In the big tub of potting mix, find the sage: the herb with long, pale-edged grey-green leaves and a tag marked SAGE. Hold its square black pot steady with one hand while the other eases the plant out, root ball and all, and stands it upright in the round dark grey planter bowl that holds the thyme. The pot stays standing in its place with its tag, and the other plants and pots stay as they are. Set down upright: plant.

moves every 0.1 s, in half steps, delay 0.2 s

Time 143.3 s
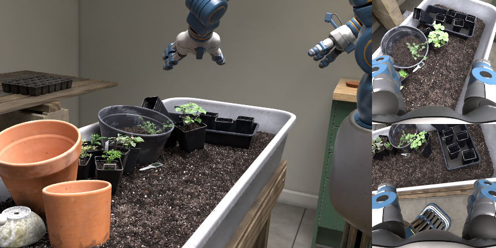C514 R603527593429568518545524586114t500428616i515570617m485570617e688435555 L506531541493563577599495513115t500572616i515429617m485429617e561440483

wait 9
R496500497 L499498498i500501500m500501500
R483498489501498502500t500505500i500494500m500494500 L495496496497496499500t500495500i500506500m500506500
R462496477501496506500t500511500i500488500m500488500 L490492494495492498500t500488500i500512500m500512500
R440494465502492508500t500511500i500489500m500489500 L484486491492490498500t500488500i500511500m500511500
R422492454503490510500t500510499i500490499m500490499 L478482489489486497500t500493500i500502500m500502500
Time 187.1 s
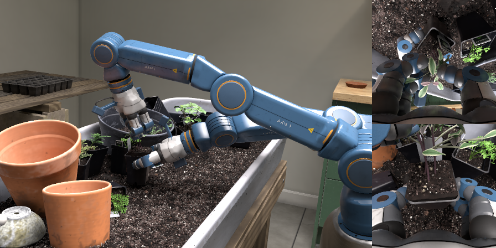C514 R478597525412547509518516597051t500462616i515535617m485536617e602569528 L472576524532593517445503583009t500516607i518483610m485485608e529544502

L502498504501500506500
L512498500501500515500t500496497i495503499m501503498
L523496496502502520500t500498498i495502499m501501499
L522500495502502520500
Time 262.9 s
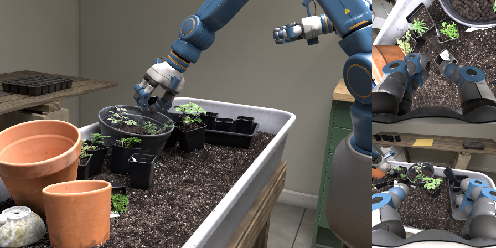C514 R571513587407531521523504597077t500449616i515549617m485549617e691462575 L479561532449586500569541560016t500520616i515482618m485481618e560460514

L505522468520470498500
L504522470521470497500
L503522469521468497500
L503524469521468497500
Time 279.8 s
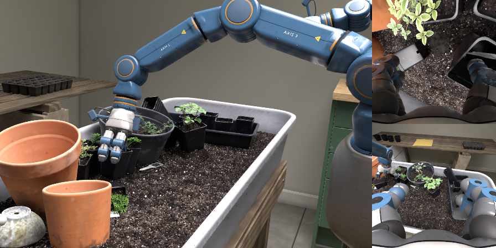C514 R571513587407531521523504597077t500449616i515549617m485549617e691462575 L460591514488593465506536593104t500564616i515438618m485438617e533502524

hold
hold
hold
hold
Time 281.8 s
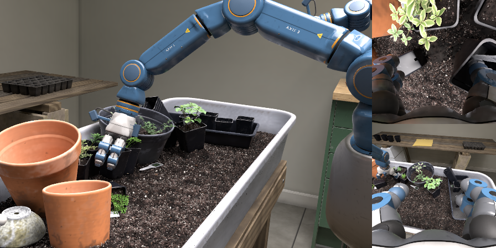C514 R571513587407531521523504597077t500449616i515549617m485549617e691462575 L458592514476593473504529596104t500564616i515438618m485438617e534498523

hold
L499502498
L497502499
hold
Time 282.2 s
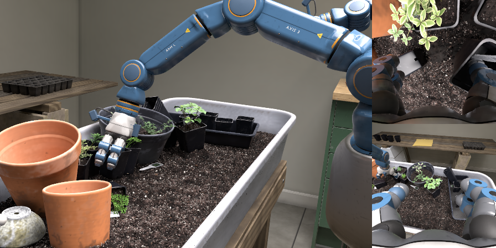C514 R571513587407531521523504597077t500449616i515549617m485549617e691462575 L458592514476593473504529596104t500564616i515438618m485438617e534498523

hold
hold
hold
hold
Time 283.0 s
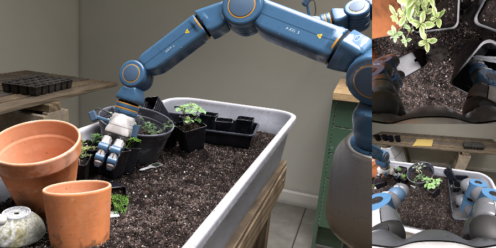C514 R571513587407531521523504597077t500449616i515549617m485549617e691462575 L457593514476593473504529596104t500564616i515438618m485438617e534498523

hold
hold
hold
hold
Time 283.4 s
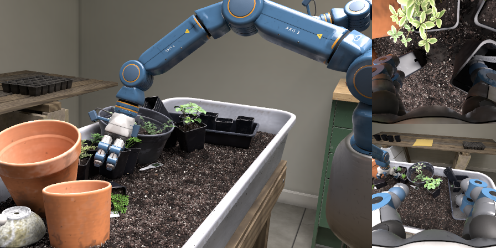C514 R571513587407531521523504597077t500449616i515549617m485549617e691462575 L457593514476593473504529596104t500564616i515438618m485438617e534498523

hold
hold
hold
hold
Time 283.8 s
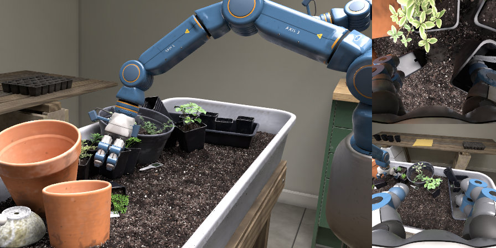C514 R571513587407531521523504597077t500449616i515549617m485549617e691462575 L457593514476593473504529596104t500564616i515438618m485438617e534498523

hold
hold
hold
hold
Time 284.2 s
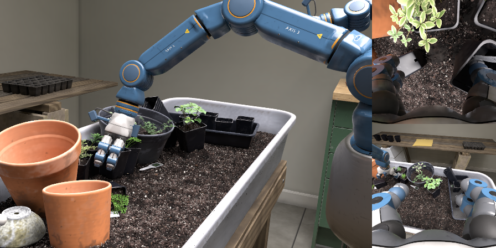C514 R571513587407531521523504597077t500449616i515549617m485549617e691462575 L457593514476593473504529596104t500564616i515438618m485438617e534498523

hold
hold
hold
hold
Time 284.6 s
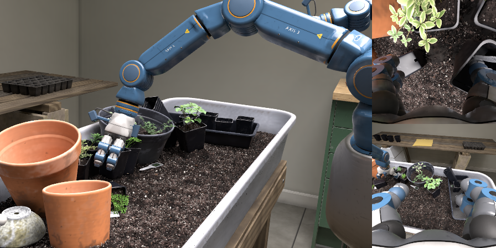C514 R571513587407531521523504597077t500449616i515549617m485549617e691462575 L457593514476593473504529596104t500564616i515438618m485438617e534498523

hold
hold
hold
hold
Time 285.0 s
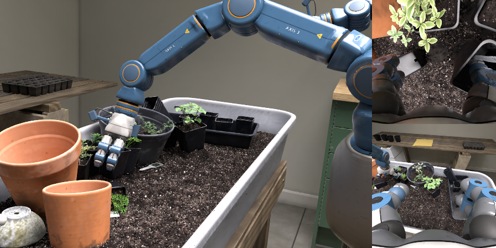C514 R571513587407531521523504597077t500449616i515549617m485549617e691462575 L457593514476593473504529596104t500564616i515438618m485438617e534498523

hold
hold
hold
hold
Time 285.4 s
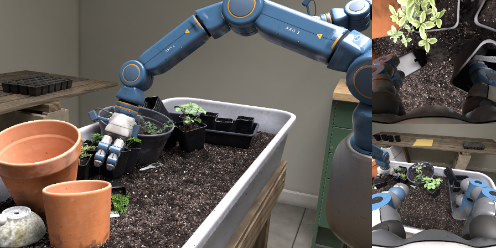C514 R571513587407531521523504597077t500449616i515549617m485549617e691462575 L457593514476593473504529596104t500564616i515438618m485438617e534498523

L499498498502500504500
L497498499504500507500
L498498501505502509500
L498498501505502509500
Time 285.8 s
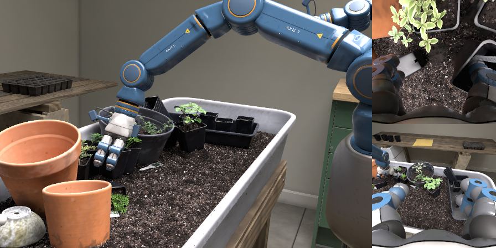C514 R571513587407531521523504597077t500449616i515549617m485549617e691462575 L457593513475593474504528596104t500564616i515438618m485438617e534498523

L497498499505502509500
L497496499506500506500
L498496501506500506500
L497498499504502507500
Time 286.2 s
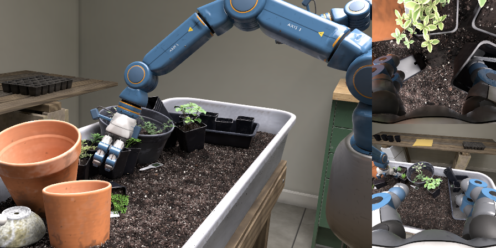C514 R571513587407531521523504597077t500449616i515549617m485549617e691462575 L457592513468592478503525597104t500564616i515438618m485438617e535495522

L500500500503502505500
hold
hold
hold
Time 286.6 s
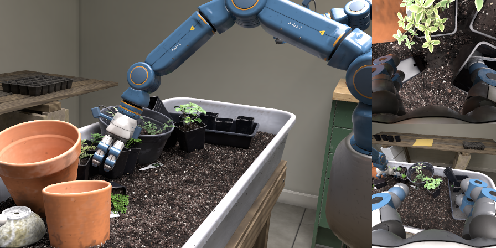C514 R571513587407531521523504597077t500449616i515549617m485549617e691462575 L456592514465592480503522598104t500564616i515438618m485438617e535494522

L499498503501500502500
L498498505502500504500
L500500504502500504500
L500500504502500504500
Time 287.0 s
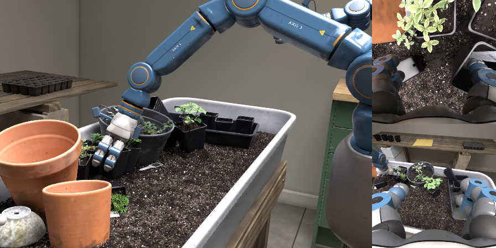C514 R571513587407531521523504597077t500449616i515549617m485549617e691462575 L456592514464591481503521598104t500564616i515438618m485438617e536493522

L501500506502500504500
L501500506502500504500
L501500506502502504500
L501498506503502505500
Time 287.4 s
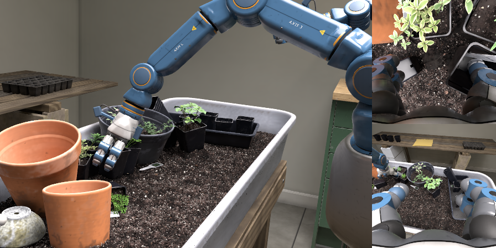C514 R571513587407531521523504597077t500449616i515549617m485549617e691462575 L456592515461591482502520598104t500564616i515438618m485438617e536493522

L500498504
hold
hold
hold
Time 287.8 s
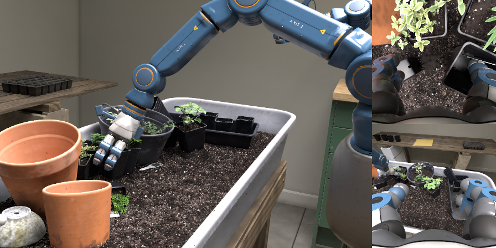C514 R571513587407531521523504597077t500449616i515549617m485549617e691462575 L456592517459590484503519598104t500564616i515438618m485438617e537492523

hold
hold
hold
hold
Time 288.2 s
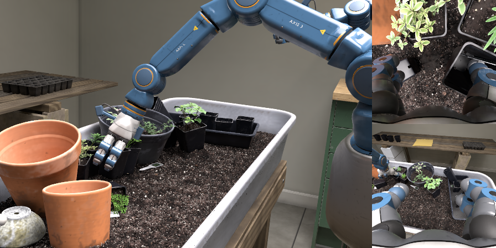C514 R571513587407531521523504597077t500449616i515549617m485549617e691462575 L456592517459590484503519598104t500564616i515438618m485438617e537492523

hold
hold
hold
hold
hold
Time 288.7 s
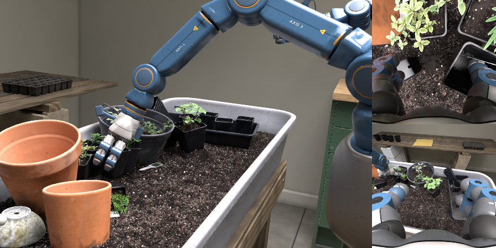C514 R571513587407531521523504597077t500449616i515549617m485549617e691462575 L456592517459590484503519598104t500564616i515438618m485438617e537492523

L497498495498500496500
L495498491495498496500
L494496489495498496500
L494496489495500496500
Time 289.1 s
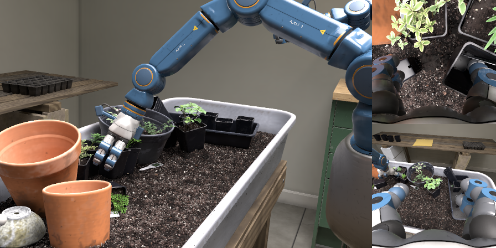C514 R571513587407531521523504597077t500449616i515549617m485549617e691462575 L456592516460590483503519598104t500564616i515438618m485438617e537492523

L493496488493500495500
L493496488493498495500
L495498491e492504490
L496498493496498497500e494502489
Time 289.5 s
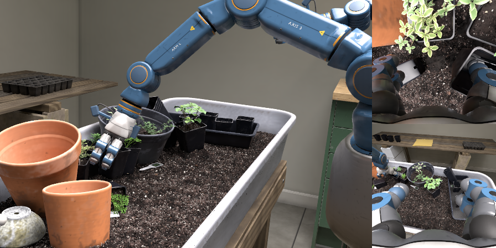C514 R571513587407531521523504597077t500449616i515549617m485549617e691462575 L455591514463591479503524597104t500564616i515438618m485438617e536494523

L501498493499494498500e498504501
L507500492502490499500
L511500492501486502500
L512500493502482504500
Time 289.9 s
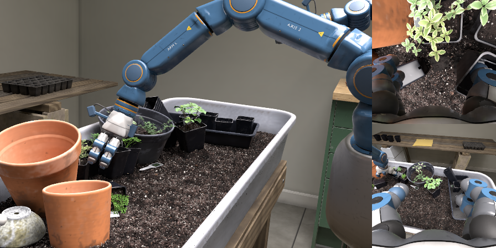C514 R571513586407531521523504597077t500449616i515549617m485549617e691462575 L454591512466591476501526597104t500564616i515438618m485438617e535495522

L513500495504482503500
L512500493503484501500
L509500495500490500500
L504500498500496500500
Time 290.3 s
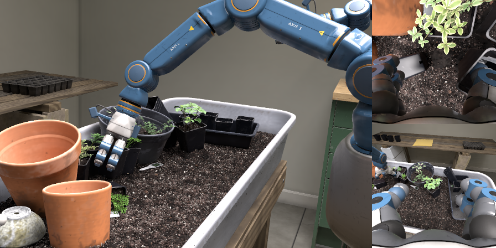C514 R571513587407531521523504597077t500449616i515549617m485549617e691462575 L456591511468591473488524596104t500564616i515438618m485438617e536495524

hold
hold
hold
hold
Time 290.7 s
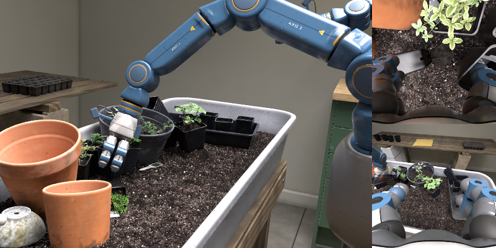C514 R571513587407531521523504597077t500449616i515549617m485549617e691462575 L458591510469591472484524596104t500564616i515438618m485438617e536495524

hold
hold
hold
hold
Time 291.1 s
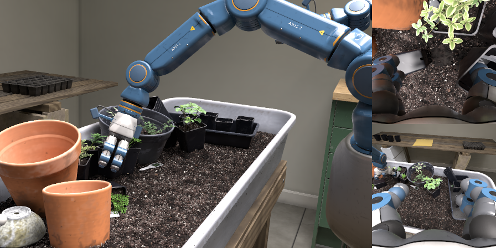C514 R571513587407531521523504597077t500449616i515549617m485549617e691462575 L457591510469591472484524596104t500564616i515438618m485438617e536495524

hold
hold
hold
hold
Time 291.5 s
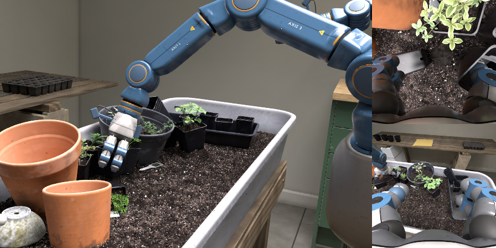C514 R571513587407531521523504597077t500449616i515549617m485549617e691462575 L457591510469591472484524596104t500564616i515438618m485438617e536495524

hold
hold
L501500502
L502500504
hold
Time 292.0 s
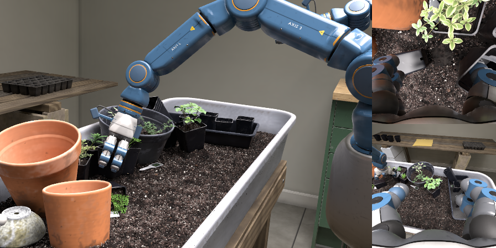C514 R571513587407531521523504597077t500449616i515549617m485549617e691462575 L457591510469591472484524596104t500564616i515438618m485438617e536495524

L503498501
L504498503
L505492504
L506486503
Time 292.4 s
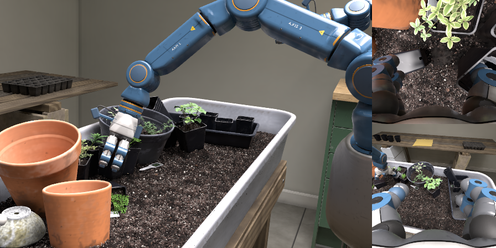C514 R571513587407531521523504597077t500449616i515549617m485549617e691462575 L458591511469591472484524596104t500564616i515438618m485438617e536495525

L505476502
L505468502500502500500
L500464500504516503500
L493464499507528505500
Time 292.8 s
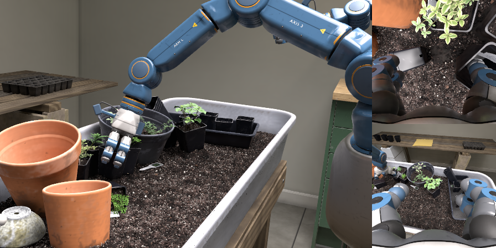C514 R571513587407531521523504597077t500449616i515549617m485549617e691462575 L459588512469591472484523596104t500564616i515438618m485438617e538492525

L492472498507528505500
L495480498506522503500
L498488501503512501500
hold
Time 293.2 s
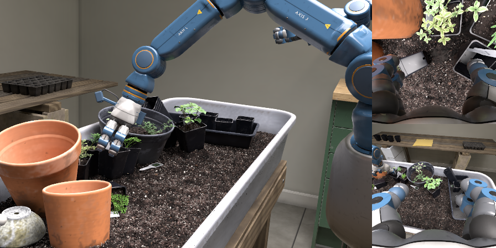C514 R571513587407531521523504597077t500449616i515549617m485549617e691462575 L458581511462591482499520598104t500564616i515438618m485438617e539484519

hold
L499500498
Lt500498499i500502499m500503500
L501498502504496498500t500492499i500507499m500509500
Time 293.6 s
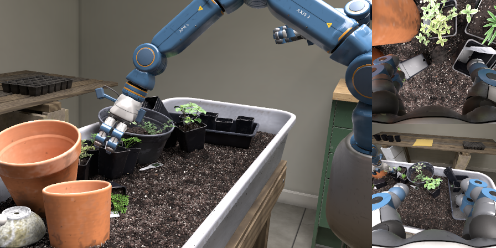C514 R571513587407531521523504597077t500449616i515549617m485549617e691462575 L458580512461591485504518598104t500564616i515438618m485438617e540482517

L502498504505492497500t500489500i500511500m500512500
L503498505505490497500t500488500i500512500m500512500
L504498507505488497500t500488500i500512500m500512500
L504496507507486496500t500488500i500512500m500512500
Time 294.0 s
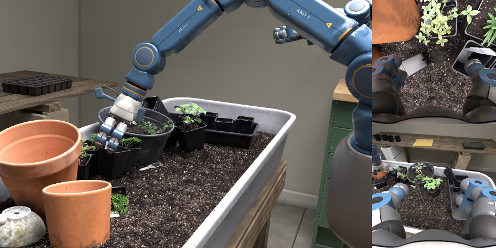C514 R571513587407531521523504597077t500449616i515549617m485549617e691462575 L458579512463592485501516599092t500558616i515443617m485445617e539482516

L504496507506486494500t500488500i500512500m500512500
L503498505506484494500t500488500i500512500m500512500
L504500507507482496500t500488500i500512500m500512500
L506500506509482495500t500488500i500512500m500512500
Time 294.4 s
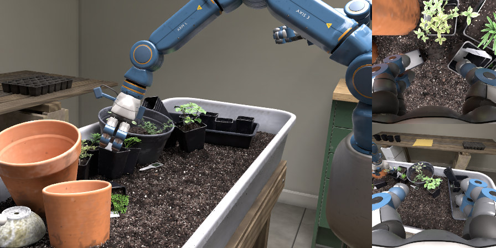C514 R571513587407531521523504597077t500449616i515549617m485549617e691462575 L459579514467593486492512599065t500545616i515456617m485458617e539483517

L505498509509482495500t500488500i500512500m500512500
L504498507509482495500t500487500i500512500m500512500
L505500509508480493500t500488500i500513500m500512500
L505500509508480493500t500497499i500503499m500503499
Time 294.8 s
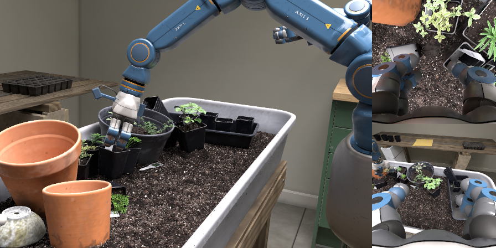C514 R571513587407531521523504597077t500449616i515549617m485549617e691462575 L459579515472595487478507597039t500531616i515469618m485470618e539484517

L505502509511480494500t500498499i500502499m500502499
L505500509511480494500t500499499i500502499m500501499
L506500506510480492500t500495498i500505499m500504499
L505502509510478492500t500499500i500501500m500501500
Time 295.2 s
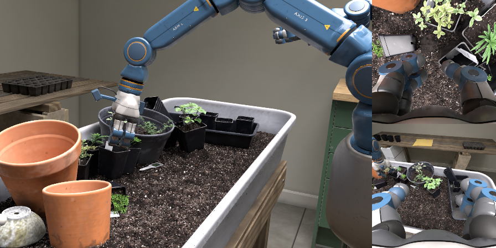C514 R571513587407531521523504597077t500449616i515549617m485549617e691462575 L460579517478597490464501593023t500523616i515478617m485478617e538485517

L506504511509478495500
L505502509509480495500t500497499i500502499m500502499
L505502509511480494500t500501500i500499500m500499500
L504502507511480494500t500498499i500502499m500502499
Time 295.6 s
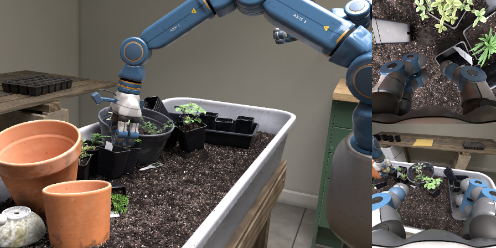C514 R571513587407531521523504597077t500449616i515549617m485549617e691462575 L462580519484599494449497586018t500521615i515480617m485480617e537487517

L504504507508480493500t500495498i500504499m500504499
L505504509508482493500t500493497i500506498m500506498
L505504509509482495500i500505498
L506504506509482495500t500503503i500499502m500498502
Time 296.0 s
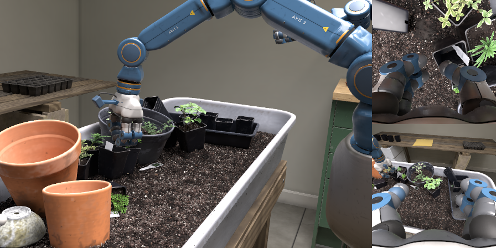C514 R571513587407531521523504597077t500449616i515549617m485549617e691462575 L462580521489599499436494577015t500519614i515481616m485481616e536488516

L506504506507482496500t500504502i500498501m500498501
L504504507507484496500t500500501i500501500m500501500
L504504507506486494500t500503501i500499501m500499501
L503504505506486494500
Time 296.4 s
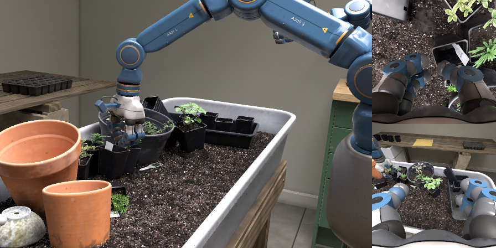C514 R571513587407531521523504597077t500449616i515549617m485549617e691462575 L463581523493600504426492567011t500517614i515483616m485483616e535489516

L503502505507488496500
L503502505505488497500
L502504504505490497500
hold
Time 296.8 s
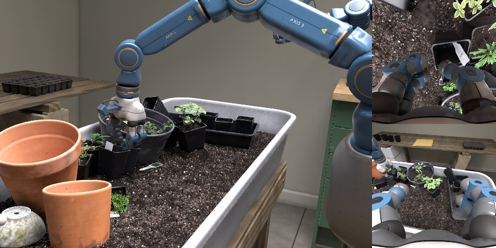C514 R571513587407531521523504597077t500449616i515549617m485549617e691462575 L464582525496600508419492558014t500519615i515483617m485483617e534490515

L502500499
hold
hold
hold
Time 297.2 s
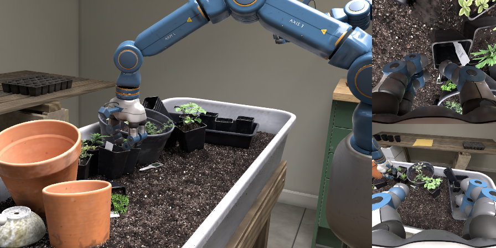C514 R571513587407532521523504597077t500449616i515549617m485549617e691462575 L464583525496599510416491554015t500520615i515483617m485483617e534491515

hold
L499510498
L496522497
L496526497
L498524496
